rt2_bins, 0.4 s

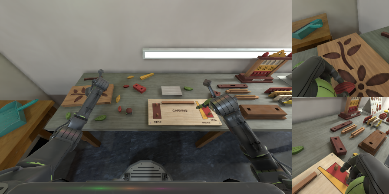R 438 -340 871, 38 16 -91, 39 -92 0, 47, tips 15 4 125, 15 89 126, 6 44 74, -10 40 66, -22 39 60. L 592 368 798, 39 8 -92, 10 -99 -4, 8, tips 15 -31 124, 15 -63 125, 7 -45 63, -10 -42 56, -22 -42 51. Base. Head 0 49. Camera 100 0 1329, 66 0 -75, 0 -100 0

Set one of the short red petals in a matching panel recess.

0 128 128 128 128 128 128 131 128 128 128 128 128 128 128 128 128 128 128 128 128 128 128 128 127 122 128 126 125 255 128 128 128 128 128 128 128 128 128 128 128 128 128 128 128 128 128 128 128 128
